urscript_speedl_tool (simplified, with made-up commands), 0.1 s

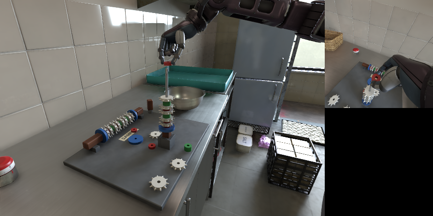R 15 79 515, -21 89 -40, -89 0 46, 10, tips 13 23 104, 13 55 105, 6 38 54, -8 36 48, -18 34 44. Base. Camera 372, 0 40 92, 100 1 0

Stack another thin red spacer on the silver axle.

speedl(in_tool([0.014, 0.002, 0.015, 0.00, 0.00, 0.00]), a=5)
rq_move(255)
set_thumb([0.000, 0.000, 0.000])
set_index([0.000, 0.000, 0.000])
set_middle([0.000, 0.000, 0.000])
set_ring([0.000, 0.000, 0.000])
set_little([0.000, 0.000, 0.000])
set_base([0.000, 0.000, 0.00])
